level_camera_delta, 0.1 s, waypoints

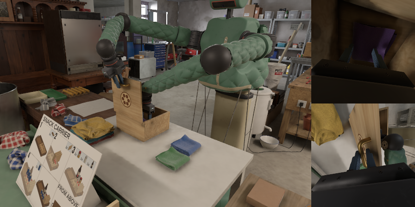R -182 292 1073, 26 92 28, 63 -38 68, 18. L -52 551 1165, -1 100 1, -74 -2 67, 55. Camera 616, 1 35 94, 100 -2 0

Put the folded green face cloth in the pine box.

R500500500499500501500 L498474501500500501500
